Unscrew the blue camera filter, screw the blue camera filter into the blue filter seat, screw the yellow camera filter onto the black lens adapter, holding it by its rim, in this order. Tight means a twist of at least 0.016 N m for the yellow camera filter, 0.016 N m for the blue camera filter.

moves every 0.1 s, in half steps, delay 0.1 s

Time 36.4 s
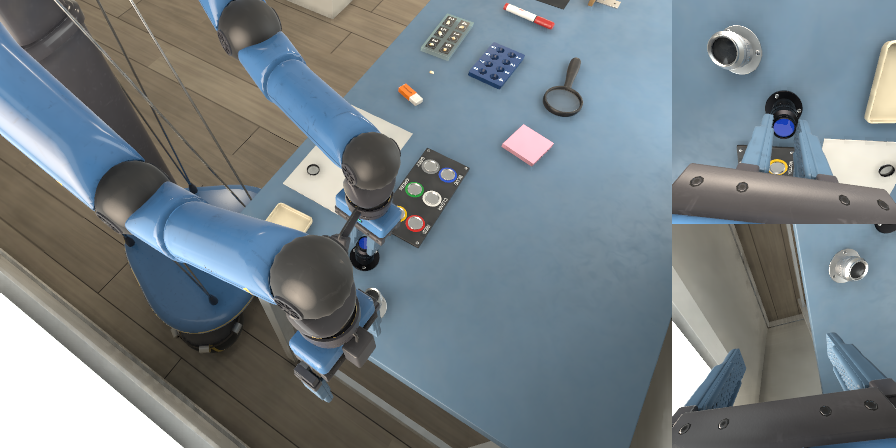C560 R500653283514599491560499580094e430624328 L508677339500600500417500556026e461618404

L500498500500390500500
L500498500500390500500
L500498500498398499510
L500498500498438499506
L500498500500480500500
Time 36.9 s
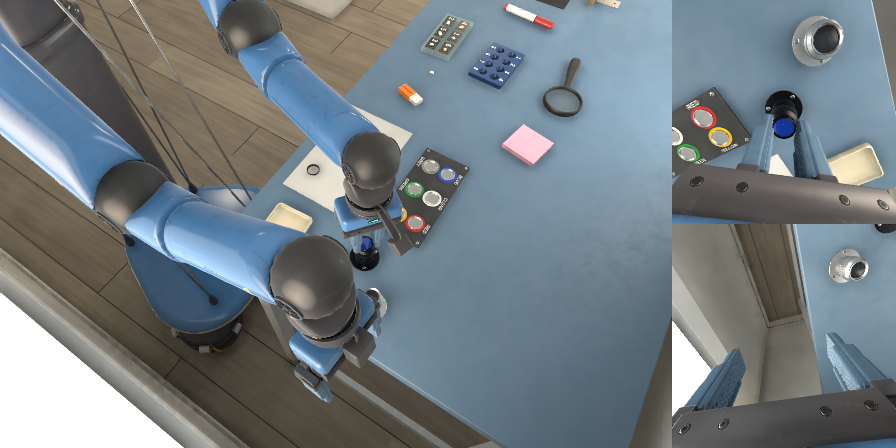C560 R500653283514599491560499580094e430624328 L508677339500600500407500463026e461618404

hold
hold
hold
L499500502500508500500
L499500502500546500500
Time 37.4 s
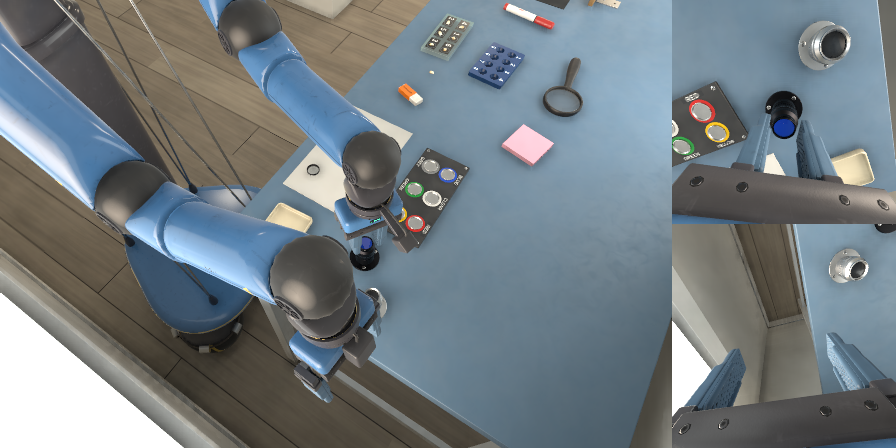C560 R500653283514599491560499580094e430624328 L508677339500600500408500461032e461618404

L499500502500586500500
L499498502500606500500
L500498500500610500500
L500500500500610500500
L500500500500610500500
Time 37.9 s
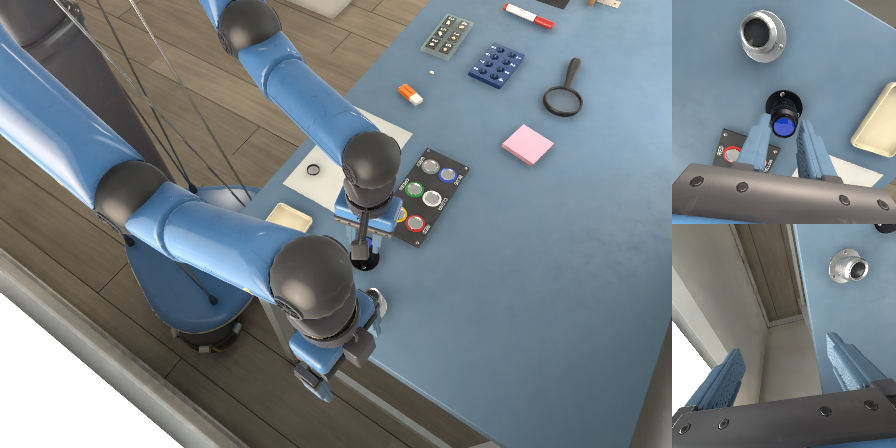C560 R500653283514599491560499580094e430624328 L508677339500600500410500544032e461618404

L499500502500610500500
L500498500500610500500
L500498500500610500500
L500498500500610500500
L499500502500610500500
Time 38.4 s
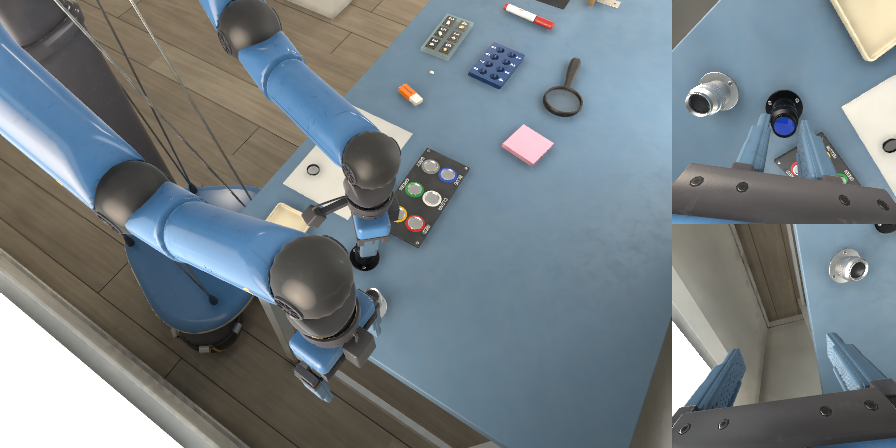C560 R500653283514599491560499580094e430624328 L508677339500600500493500600032e461618404

L499500502500608500500
L500500500500608500500
L500498500500610500500
L500498500500610500500
L499500502500610500500
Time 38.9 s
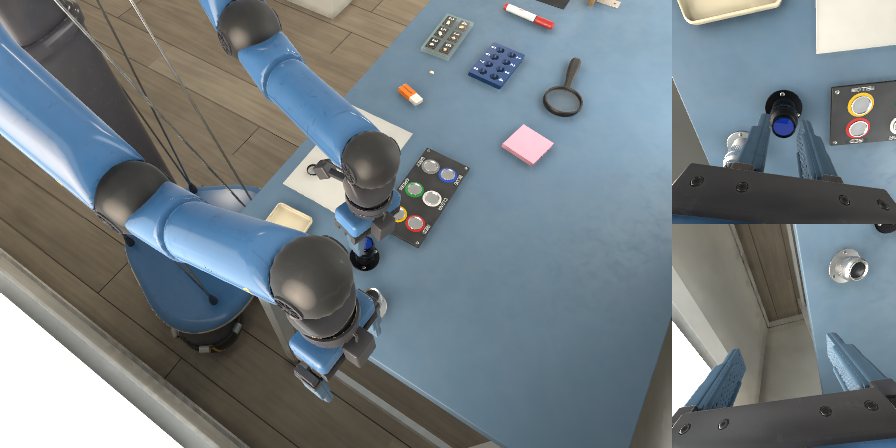C560 R500653283514599491560499580094e430624328 L508677339500600500583500556032e461618404

L500500500500610500500
L500500500500610500500
L500498500500610500500
L499498502500610500500
L499498502500608500500
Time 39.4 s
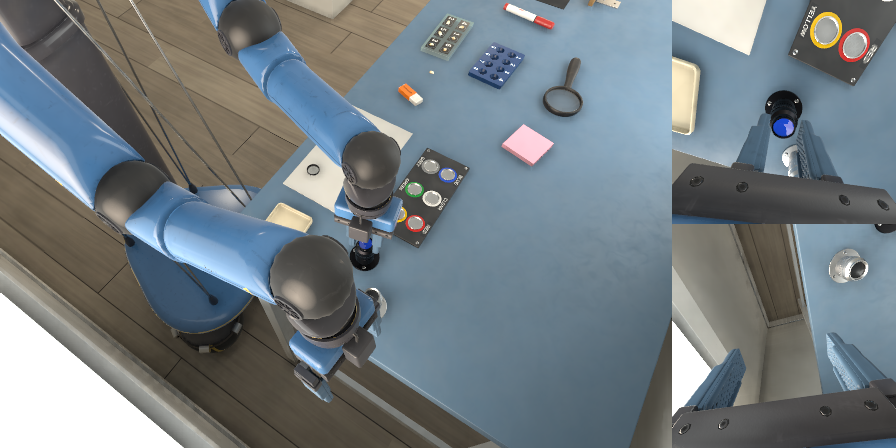C560 R500653283514599491560499580094e430624328 L508677339500600500590500456032e461618404

L500500500500602500500
L500500500500564500500
hold
hold
L500500500500500500497
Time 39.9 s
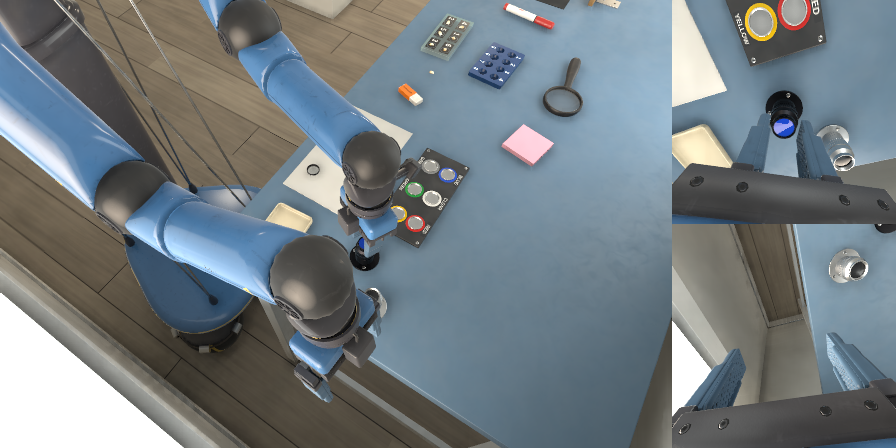C560 R500653283514599491560499580094e430624328 L508677339500600500550500413032e461618404

hold
L500498500500500500497
L499498502500500500497
L499498502500500500497
L500500500
L500500500500500500497
